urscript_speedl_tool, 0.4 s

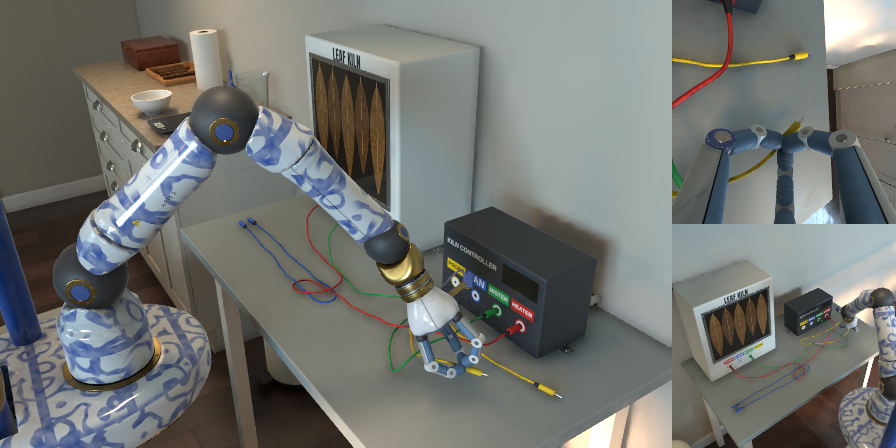R 185 704 831, 50 81 -31, -9 -31 -95, 1, tips 0 -10 133, 5 3 130, -8 6 133. Base. Camera 758, -2 46 89, 100 5 0

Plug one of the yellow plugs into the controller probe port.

speedl(in_tool([-0.008, -0.143, -0.138, 0.39, 0.25, -0.62]), a=5)
rq_move(255)
set_thumb([0.000, 0.000, 0.000])
set_index([0.000, 0.000, 0.000])
set_middle([0.003, -0.001, -0.002])
set_base([0.000, 0.000, 0.000])
